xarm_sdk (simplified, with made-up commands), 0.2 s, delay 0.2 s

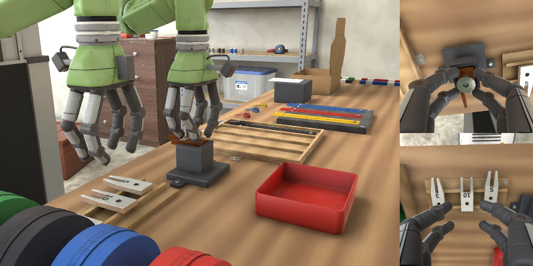R 409 -168 112, 0 0 -100, -1 100 0, 42, tips 18 -29 146, 18 29 147, -18 29 147, -18 -29 147. L 440 34 90, 0 0 -100, -19 -98 0, 21, tips 19 18 147, 18 -19 147, -18 -18 146, -18 18 147. Base. Camera 779 -559 289, -46 84 -29, 88 48 -1
right.set_servo_cartesian([408.9, -167.5, 112.1, -179.9, 0.3, -179.5])
right.set_gripper_position(280)
right.move_thumb(18.4, -28.9, 146.3)
right.move_index(18.4, 28.6, 146.8)
right.move_middle(-18.4, 28.6, 146.8)
right.move_ring(-18.4, -28.6, 146.8)
left.set_servo_cartesian([439.7, 33.6, 89.5, -179.8, 0.1, -10.7])
left.set_gripper_position(141)
left.move_thumb(18.6, 18.3, 146.6)
left.move_index(18.4, -18.6, 146.6)
left.move_middle(-18.4, -18.3, 146.4)
left.move_ring(-18.4, 18.0, 146.9)
base.move(0.0, 0.0, 0.0)

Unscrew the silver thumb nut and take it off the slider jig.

right.set_servo_cartesian([408.8, -167.8, 112.1, -179.9, 0.2, -179.5])
right.set_gripper_position(284)
right.move_thumb(18.4, -29.6, 146.4)
right.move_index(18.4, 29.0, 146.9)
right.move_middle(-18.4, 29.0, 146.9)
right.move_ring(-18.4, -29.0, 146.9)
left.set_servo_cartesian([439.3, 33.9, 89.5, -179.8, 0.2, -48.9])
left.set_gripper_position(44)
left.move_thumb(18.6, 10.0, 146.7)
left.move_index(18.4, -10.8, 146.7)
left.move_middle(-18.4, -11.2, 146.4)
left.move_ring(-18.4, 9.9, 147.0)
base.move(-0.1, 0.0, 0.0)
